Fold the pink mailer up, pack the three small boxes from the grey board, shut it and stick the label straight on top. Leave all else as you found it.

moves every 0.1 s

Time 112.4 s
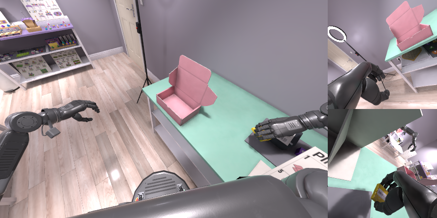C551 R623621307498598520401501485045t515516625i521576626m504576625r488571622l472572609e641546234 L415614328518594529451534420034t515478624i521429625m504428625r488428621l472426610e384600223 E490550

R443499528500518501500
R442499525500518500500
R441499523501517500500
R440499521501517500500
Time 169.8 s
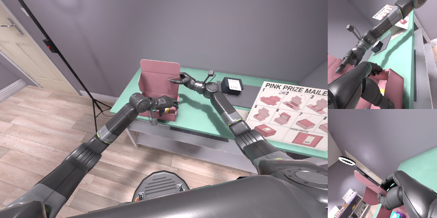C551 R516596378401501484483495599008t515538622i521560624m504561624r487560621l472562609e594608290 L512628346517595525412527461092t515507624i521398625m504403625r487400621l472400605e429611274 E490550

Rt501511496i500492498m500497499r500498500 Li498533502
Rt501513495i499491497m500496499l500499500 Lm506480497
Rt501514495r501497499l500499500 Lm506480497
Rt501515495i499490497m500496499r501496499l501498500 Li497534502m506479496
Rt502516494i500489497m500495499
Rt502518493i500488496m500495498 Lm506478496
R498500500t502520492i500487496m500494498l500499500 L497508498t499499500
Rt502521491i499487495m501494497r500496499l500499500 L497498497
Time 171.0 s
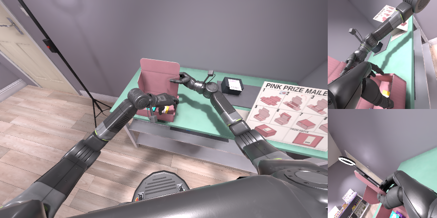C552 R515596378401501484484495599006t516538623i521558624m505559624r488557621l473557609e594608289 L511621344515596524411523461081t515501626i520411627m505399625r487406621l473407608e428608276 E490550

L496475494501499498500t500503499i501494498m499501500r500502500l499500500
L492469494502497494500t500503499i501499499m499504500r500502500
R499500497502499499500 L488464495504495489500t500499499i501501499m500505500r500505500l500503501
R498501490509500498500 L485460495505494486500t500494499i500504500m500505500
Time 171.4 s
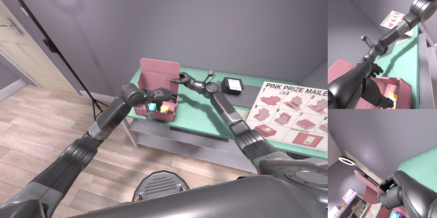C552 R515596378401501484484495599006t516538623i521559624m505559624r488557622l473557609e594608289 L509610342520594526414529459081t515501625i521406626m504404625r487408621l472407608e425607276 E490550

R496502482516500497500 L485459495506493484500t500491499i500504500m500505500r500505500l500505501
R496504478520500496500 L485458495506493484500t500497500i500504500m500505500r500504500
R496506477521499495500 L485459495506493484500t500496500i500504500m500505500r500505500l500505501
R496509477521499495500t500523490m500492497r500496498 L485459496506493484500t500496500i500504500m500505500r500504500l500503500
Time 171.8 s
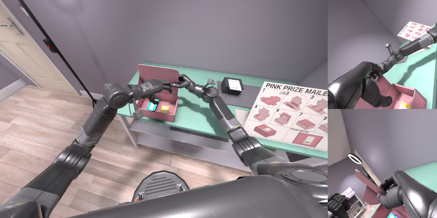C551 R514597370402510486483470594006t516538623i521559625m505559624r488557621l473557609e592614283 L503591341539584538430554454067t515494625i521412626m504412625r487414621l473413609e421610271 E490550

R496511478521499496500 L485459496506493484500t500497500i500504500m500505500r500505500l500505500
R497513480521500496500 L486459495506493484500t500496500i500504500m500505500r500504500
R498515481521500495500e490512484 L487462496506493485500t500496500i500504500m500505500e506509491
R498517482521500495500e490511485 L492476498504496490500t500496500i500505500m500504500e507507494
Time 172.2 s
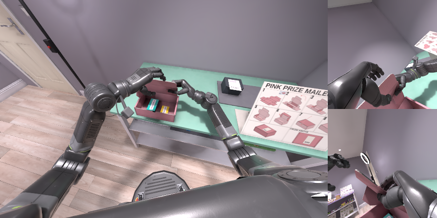C551 R513602362402520490481444581006t516538623i521559625m505559625r487556621l473557609e588620276 L498574340552569550449572453057t515489625i521417626m504418625r487419621l473418609e421613267 E490550

R499517485520500496500e489510487 L498493501t500496500i500502500m500501500
R499512491512500497500 L502511511t501488499i500506500m500504500
L504521521t500498500i500501500m500501500
L505526526t500503500
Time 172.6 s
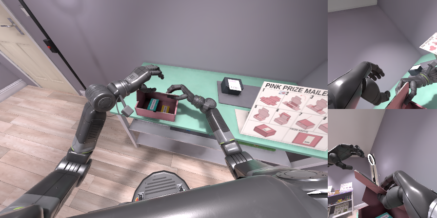C551 R512606358403525495479431569006t516538623i521559625m505559625r487557621l473557609e585623273 L498576344554567551452574454044t516480624i521422626m504421625r487419621l473418609e422614266 E490550

R501502501500499500500 L504525525
Rt499523490m500491496r501497499 L503516515
L501506505
L500500500t500502500
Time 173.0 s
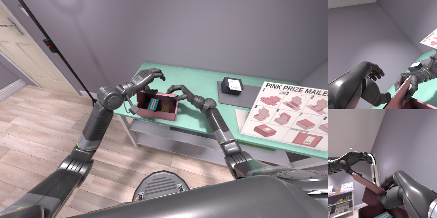C551 R512606358403524494478431569006t515538623i521558624m504559625r487557621l473557609e585623272 L499583350554567551452574454050t515485624i521420626m504420625r487419621l473418609e423615266 E490550

hold
Lt500503500
R500500500497500500500 L498503496
R500500500493500501500 L495509489
R500500500491500501500i499487495 L494515484t499503500
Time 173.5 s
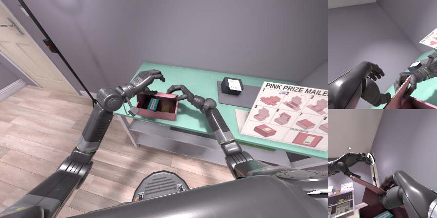C551 R512607358403524493479433572006t514537623i521557624m504559625r488558621l473557609e585623272 L498584348554567551452574454050t515485624i521420626m504420625r487419621l473418609e422616263 E490550

R500499500493500501500 L495518485
R500498500i500491496m500491495l500499500 L497521489
Rt504527488i500493497 L498524494t501506500
Ri500495498m500493496 L499525498
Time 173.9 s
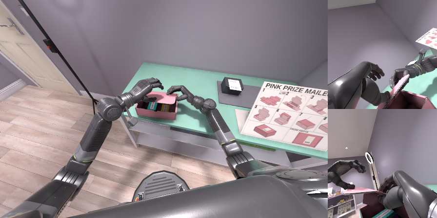C551 R512607358403523492479438575006t512535624i521553623m504558624r488559622l472558610e586622272 L497592344554567552452575454046t515481624i521420626m504420625r487419621l473418609e420619256 E490550

R500497500501500500500l501497499 L500525502t500509501
R500497500502500500500t506528487i500496498 L502524506t500511501
R500497499503500499500t506528488 L502522511t499512501
R500497499504500499500 L503519514t500512500
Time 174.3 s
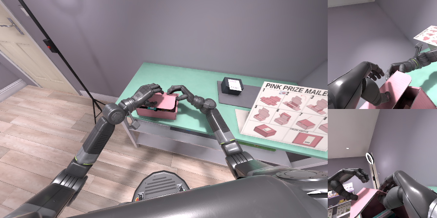C551 R512607358403523492479435573006t512536624i521554623m504558624r488559622l472558609e585623272 L498601346554567552452575454048t515483624i521420626m504420625r487419621l473418609e419620254 E490550

R500497499503500499500t506527488i499494498 L503514516
Rm501492496l500499500 L503509514t499509500
Rr500495498
R499500499500500500500i500492497 Lt497502500
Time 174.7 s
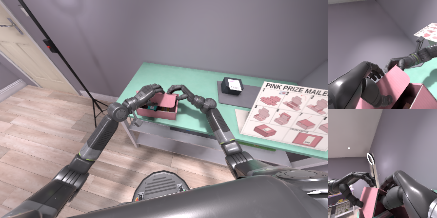C551 R512606358403524493479433571006t513537623i520556624m504558624r488559622l473556609e585623272 L499605351554567551452574453058t517493624i521420626m504420625r487419621l473418609e420619256 E490550

L499500501t498495500i500503500m500501500r500505500l500504500
Lt499490500i500504500m500502500r500506500l500506500
L500501501t499490500
R498502497502499499500 L501503500500498500500
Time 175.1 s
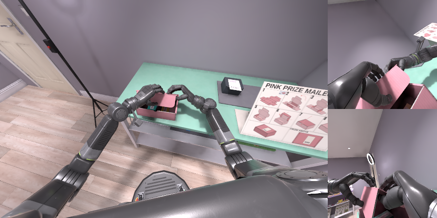C551 R512607358403523494479433571005t514537623i521556624m504558624r487558621l473556609e585623272 L499605351554567551452574453054t517490625i521420626m504422625r487424621l473422609e420619257 E490550

R498504495505500498500 L502507501500497500500t499492499i500506499m500502499r500503500l500502500
R498506493508500498500 L502511503t499493499m500502499l500502500
R497507493508500498500 L501512504t499491499i500506499m500503499r500503500l500503500
R498505495505499499500 L500509504i500505500r500502500
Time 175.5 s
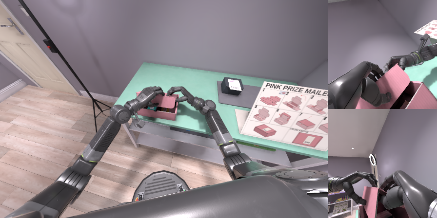C551 R512609356403526496478427564005t514537623i521556624m504558624r487558621l473556609e583624271 L499609352552567552453574452046t517485624i521423625m504424624r488428621l473425609e422620255 E490550

R498502497t506525489r501495498 L500503502t498495499m500502500r500502500l500502500
Lt498497500i500503500m500501501l500502500
R498500498500500499500 Lt498498500i500502500r500501500
Lt498499500
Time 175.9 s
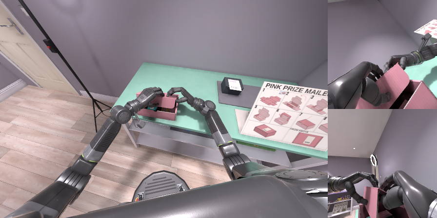C551 R512609356403526496478425563005t514537624i521556624m504558624r488558621l473556609e582624270 L499610352552567552453574452044t517485624i521425625m504426625r488430621l473428609e422620255 E490550

Li500501500
R498503497503500499500 L500502499t498500500m500499500
R498508494508500498500 L499507497501501500500
R497512492511500497500 L499509495501502500500e495500495
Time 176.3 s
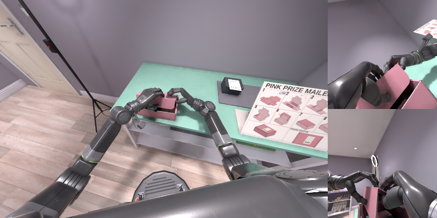C551 R512611355404527498477422558005t515537624i521556624m504558624r488558621l473556609e581625270 L499611351552567552453574452046t517486624i521425625m504425625r488430621l473428609e421620254 E490550

R497512493511500497500 L498508495t498498500i500501500m500501500r500501500l500501500
R498510494509499498500 L494506494498501503500m500501500r500500501l499500500
R498510495507499498500 L486506490493500507500t498498500i500497500m500497500r500495500l500495501
R499507497505500498500t502513496i499496499m500496498r500498499 L484504490493499508500t498500500i500494500m500493500r500489500l500490500
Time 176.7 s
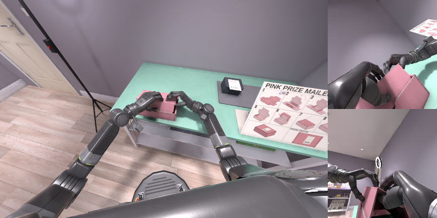C551 R511615353404529501475416548005t515537624i521556624m504558624r488558621l473556609e579626269 L497614349551570550450571451046t517487625i521425625m504426625r488430622l472428609e419620252 E490550

R499504498t499500500i500500501m500500501r500500501 L491501494496500505500t499502500i500494500m500493500r500489500l501491500
Rt500499500i500501500m500501500r500501500l500501500 Li500496500l500492499
Rt500499500i500502500m500502500r500502500l500502500 L499499500r500497500l500496500
Rt500499499i500502499m500502499r500502499l500503500 Lt500501500
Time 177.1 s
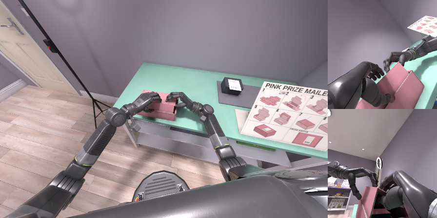C551 R511616352405530503474414545010t514534624i521558624m504560624r487560622l473557609e578626268 L494616347547576546446565447054t515487625i521418625m504419625r488418622l473416609e417620252 E490550

hold
R504499500t500500499i500501500m500501500r500501500l500502500
R512499498m500501500r500501500
R520499497t501499500i500502500m500503500r500503500l500502500
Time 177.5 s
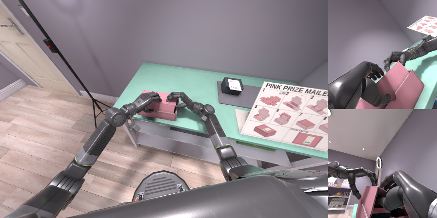C551 R513616352405530503474415545015t514532624i521561625m504562624r487562622l473560609e580626268 L494616347547575546446566447055t515488625i521418625m504418625r487418622l473416609e417620252 E490550

R526499495l500502500
R528498494t501495500i500505500m500505501r500505500l500508500 L500503499499500501500
R529498495t501495500i500506500l500508500e518496495 L500511497497500503500
R522498496i500504501m500501501r500502500 L499517495495500505500i500501500
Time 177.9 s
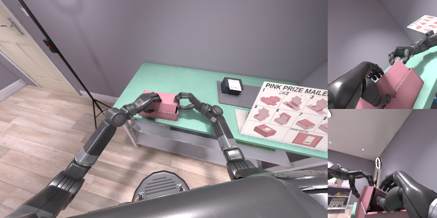C551 R525616350405530503474414545024t515528624i521566624m504567625r487567621l473566609e586625265 L494617346546577545445564446056t515488625i521417625m504418625r487418622l473416609e417620252 E490550

R510499498t500499501i500500501 L499520495495500505500i500502500
L499518497497500504500
L499517498498500502500i500502500
L499515499499500501500
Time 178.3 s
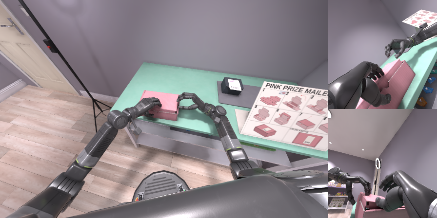C551 R527616350405530503474415545025t515526625i521566625m504566625r487567621l473569609e587625265 L493625345541581541442558443055t515488625i521418625m504418625r487418622l473416609e417620250 E490550

L499513500
L499509500
hold
hold
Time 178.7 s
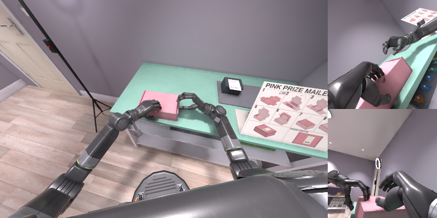C551 R527616350405530503474415545025t516527625i521566625m504566625r487567621l473569609e587625265 L493629344541582540441558443055t515488625i521419625m504418625r487418622l473416609e417621249 E490550

L500500500m499501500
Li500499500
hold
hold
R500500500
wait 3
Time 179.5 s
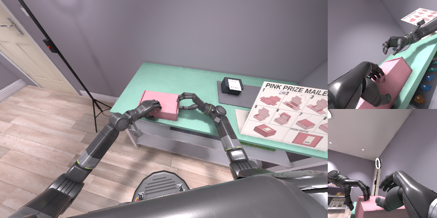C551 R527616350405530503474415545025t516527625i521566625m504566625r487567621l473569609e587625265 L493629344541582540441558443055t515488625i521418625m504418625r487418622l473416609e417621249 E490550

R499495499497504489500 L499493499t500499500i500501500m500501500r500504500l500504500
R500492497494509478500 L498486498t501493500i500504500m500502500r500505500l500505500
R500490495493511473500 L495481496t501491499i500505500r500505500l500505500
R500490495493511474500 L489481495499499501500t501491499i500505500m501503500r500503500l500503500
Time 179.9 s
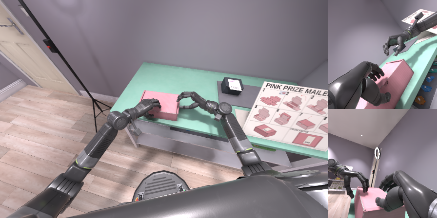C551 R528615349416554508459427554025t515527625i521566625m504566625r487567621l473569609e600619262 L493625344541582540441557443048t515483624i521421625m504419625r488422622l473421609e416620249 E490550

R499490496493511474500 L473485493498497502500t500499500m500505500r500502500
R498490496493510473500 L458490491497496502500t499501500i500503500m500505500r500502500l500502500
R497490496493510473500e528463524 L450493490496495502500t499500500i500501500m500501500e469488482
R497491497492511474500e507479527 L448493490496495503500t500493499i500504499m500500499e470486482
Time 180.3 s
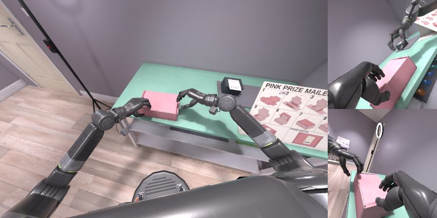C551 R528612348445582512443452567025t515527625i521566625m504566625r487567621l473569609e617603269 L477620340536585539443553437041t515480624i521425625m504424625r488425622l473423609e406616245 E490550

R498492498492512474500e493490531 L449493490496496503500t500499500i500501500m500501500e470484482
R499492499493512473500 L449494490496496503500t500496500i500503500m500503500r500501500l500501500
R499492499493512473500 L449494490496495503500t500503501i500498501m500500501
R499492499493511475500 L449493490496495504500t500497500i500502500m501500500r500501500
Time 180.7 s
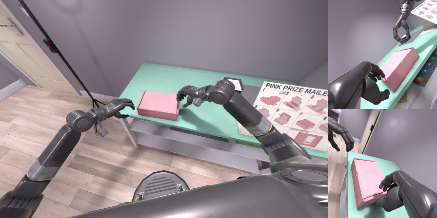C551 R529610347481598509443482580025t515527625i521566625m504566625r487567621l473569609e612599284 L456618336530588536445547431036t515477624i521427625m504425625r488426622l473424609e394609236 E490550

R499495499496507484500 L450494490496495504500t500502500i500501500m500502500r500501500
L450494490496495503500t500501500m500503500r500501500l500501500
R501500499 L451494490496495503500
L450493490496495503500i500501500m500502500r500501500l499502500
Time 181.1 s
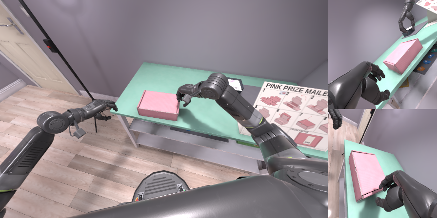C551 R530609346496600506446492584025t515527625i521566625m504566625r487567621l473569609e608597291 L435615331523591533448541424036t515478624i521428625m504427625r488427622l473425609e384598227 E490550

L450493490495495503500t500496500i500502500m500501500
L454494491496496503500t500501500i500499500l500501500
L471496494t500501500i500499500
L490498498499499501500i500499500
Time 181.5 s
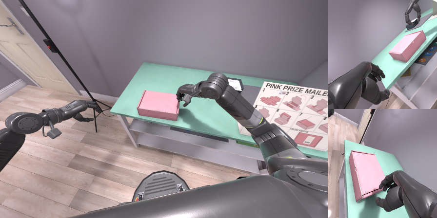C551 R530608347496600506446492584025t515527625i521566625m504566625r487567621l473569609e608597291 L417613327518594530451535420035t515478624i521428625m504428625r488427622l473426609e378588220 E490550

Li500501500
hold
hold
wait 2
R501499500 L502500500
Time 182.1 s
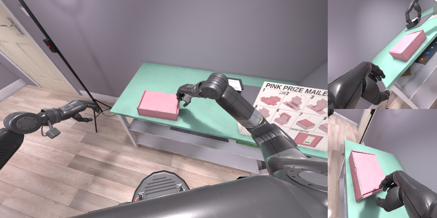C551 R530609347496600506446492584025t515527625i521566625m504566625r487567621l473569609e608597291 L416613327518594529452534419035t515478624i521429625m504428625r488427622l473426609e377588220 E490550

R502499500
L501500500
hold
hold
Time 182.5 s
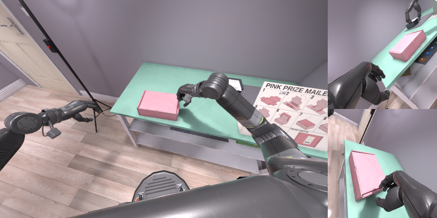C551 R530608347496600506446492584025t515527625i521566625m504566625r487567621l473569609e608597290 L417614327518594529452534419035t515478624i521429625m504428625r488427622l473426609e377588220 E490550

B504499500
B514498500
B528496499
R500502505 B541494499
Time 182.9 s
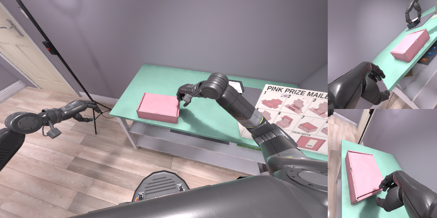C551 R530608348496600507446492584025t515527625i521566625m504566625r487567621l473569609e608597291 L416613329518594530452535420035t515478624i521429625m504428625r488427622l473426609e377588221 E490550

B549492499
R501501504499500500500 B553492500
B552492500
R501498497 B544493499
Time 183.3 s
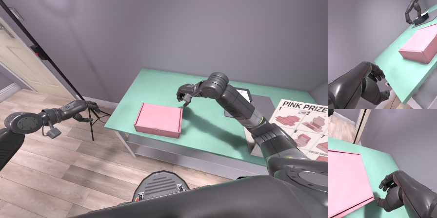C552 R530609346496600506446493584025t515527625i521566625m504566625r487567621l473569609e608597289 L417614327518594529452534419035t515478624i521429625m504428625r488427622l473426609e377588219 E490550

B534495499
B520497500
hold
hold
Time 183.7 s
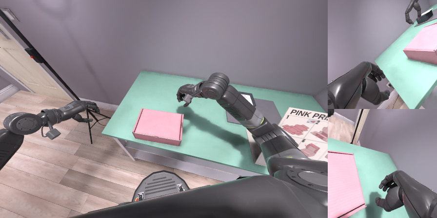C552 R530608345496600506446493584025t515527625i521566625m504566625r487567621l473569609e608597289 L417614326518594529452534419035t515478624i521429625m504428625r488427622l473426609e377587218 E490550

hold
R500500501
hold
hold
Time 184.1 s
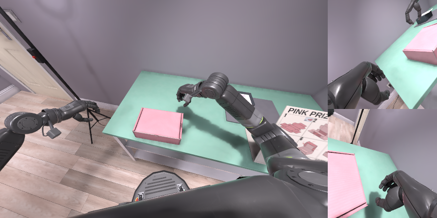C551 R530608347496600506446493584025t515527625i521566625m504566625r487567621l473569609e608597291 L417614327518594529452534419035t515478624i521429625m504428625r488427622l473426609e377588220 E490550

hold
hold
hold
R524501500497484495500i500501500m500501500r500501500l500501500
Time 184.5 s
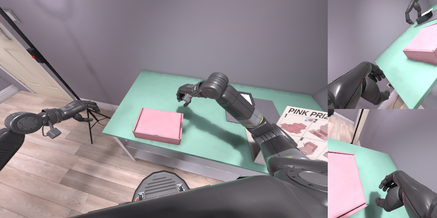C551 R531609346497600505444494583025t515527625i521566625m504566625r487567621l473569609e608597291 L417614327518594529452534419035t515478624i521429625m504428625r488427622l473426609e378588221 E490550

R547503502493467491500t500499500i500502500m500502500r500502500l500502500
R560503503492460489500
R559503502493460489500t500498500i500502500m500502500r500502500l500502500
R558503501495460488500
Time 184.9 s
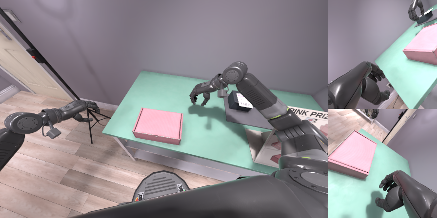C551 R552610347511599498412511546028t515526625i521568625m504568625r487569621l473571609e620585287 L416614327518594529452534419035t515478624i521429625m504428625r488427622l473426609e377588220 E490550

R555503500496460488500t500498500i500502500m500502500r500501500l500502500
R556503500498459487500r500501500
R556503499500459486500t500498500m500502500r500502500l500502500
R558504498502459486500i500501500l500501500
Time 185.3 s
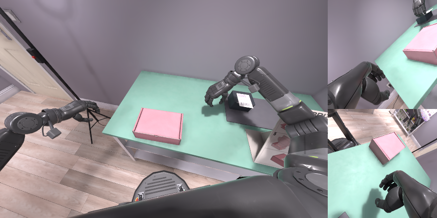C551 R580612348530595509406531483032t515523625i521570626m504571625r487571621l473573609e623578287 L417614327518594529452534419035t515478624i521429625m504428625r488427622l473426609e377588220 E490550

R558504498503460486500t500498500i500501500l500501500
R558504498505460487500m500501500r500501500l500501500
R558504498507460488500t500498500i500502500m500502500r500501500l500502500
R558505497509460490500r500501500
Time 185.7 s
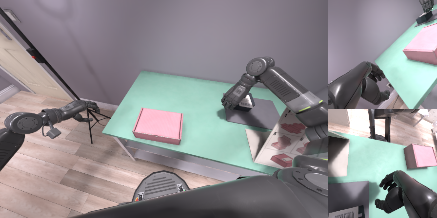C551 R604614348533587536436549440036t515522625i521572626m504572625r487572622l473575609e629571281 L416614327518594529452534419035t515478624i521429625m504428625r488427622l473426609e377588220 E490550

R557505497510460491500i500502500r500502500l500502500
R558504497511460491500t500499500m500501500
R554503498510463492500
R533501499506477495500
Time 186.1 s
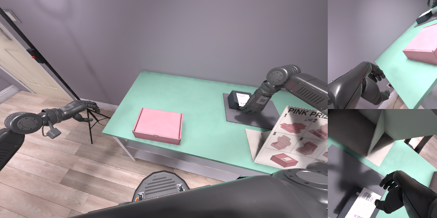C551 R627615349516577562480564426038t515521625i521573626m504573625r487574622l473576609e638557267 L416613327518594529452534419035t515478624i521429625m504428625r488427622l473426609e377588221 E490550

R512500500502491498500
hold
hold
hold
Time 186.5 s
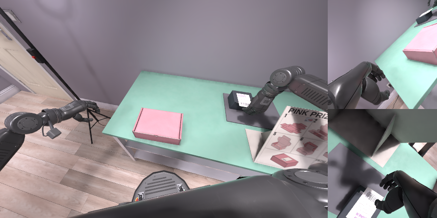C551 R628615348515577563483564425038t515521625i521573626m504573625r487574622l473576609e639555265 L416614327518594529452534419035t515478624i521429625m504428625r488427622l473426609e377588220 E490550

hold
R499499500
R498499501
hold
hold
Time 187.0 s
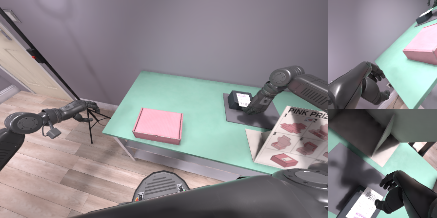C551 R627615349515577563483564425038t515521625i521573626m504573625r487574622l473576609e639555265 L416613327518594529452534419035t515478624i521429625m504428625r488427622l473426609e377588221 E490550

hold
R501508505t500503500i500499500r500497500l500498500
R503516511t500508499i499496500m500499500r500495500l500495500
R504520515t500504500i500495500m500495500
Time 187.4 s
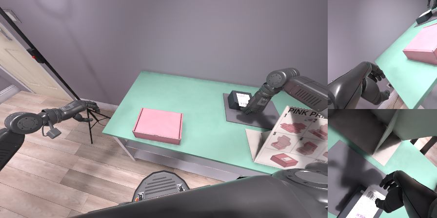C551 R628620352515577563483564425032t515525624i521571626m504573625r487571622l473573609e638559267 L416613327518594529452534419035t515478624i521429625m504428625r488427622l473426609e377588221 E490550

R504517515t500504499i500498499m500498500
R502510509t500499500i500499500m500499500
R500503503m500498500
Rm500498500
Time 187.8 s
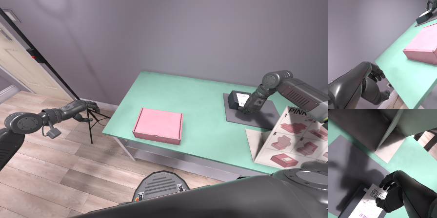C551 R629624355515577563483564425029t515526624i521569626m504570625r487569622l473571609e636564270 L416614327518594529452534419035t515478624i521429625m504428625r488427622l473426609e377588220 E490550

Rt500501500i500498500m500498500r500497500l500497500
Rt500504500i500494500m500495500r500495500l500495500
R500499500r500495500l500495500
Rt500504500i500494500m500495500r500495500l500495500
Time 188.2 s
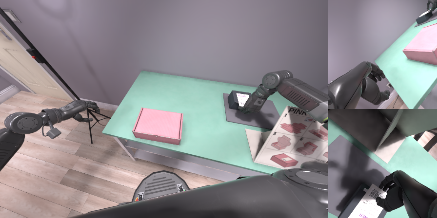C551 R629624355515577563483564425021t515529624i521564626m504565625r487564622l473566609e636564270 L416614327518594529452534419035t515478624i521429625m504428625r488427622l473426609e377588220 E490550

Rt500504500i500494500m500495500r500495500l500495500
Ri500494500m500495500r500495500l500495500
Rt500503500i500494500m500495500r500495500l500495500
Rt500504500i500494500m500495500r500495500l500495500
